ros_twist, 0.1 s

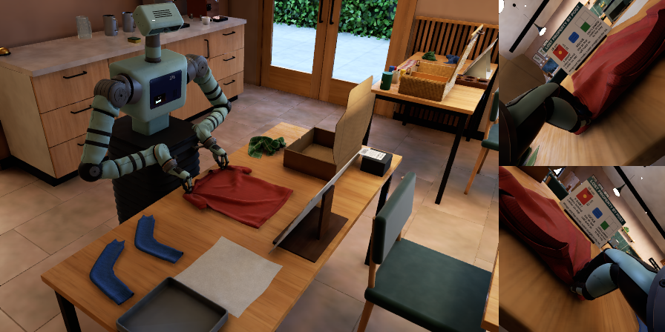R 310 -122 19, 31 0 -95, 95 0 31, 0, tips 13 27 104, 18 38 104, 4 37 104. L 308 119 19, 31 -1 -95, -95 0 -31, 0, tips 10 -31 104, 18 -37 104, 3 -38 105. Base. Camera 1304 -1161 968, -48 72 -50, 83 56 2

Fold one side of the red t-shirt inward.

right_twist: {linear: {x: 0.000, y: 0.000, z: 0.000}, angular: {x: 0.00, y: 0.00, z: 0.00}}
right_gripper: {position: 0.006}
right_thumb: {thumb_x: -0.020, thumb_y: -0.218, thumb_z: 0.070}
right_index: {index_x: 0.010, index_y: 0.213, index_z: 0.052}
right_middle: {middle_x: 0.001, middle_y: 0.151, middle_z: 0.030}
left_twist: {linear: {x: 0.000, y: 0.000, z: 0.000}, angular: {x: 0.00, y: 0.00, z: 0.00}}
left_gripper: {position: 0.006}
left_thumb: {thumb_x: -0.020, thumb_y: 0.210, thumb_z: 0.060}
left_index: {index_x: 0.020, index_y: -0.201, index_z: 0.040}
left_middle: {middle_x: 0.002, middle_y: -0.181, middle_z: 0.041}
cmd_vel: {linear: {x: 0.000, y: 0.000}, angular: {z: 0.00}}
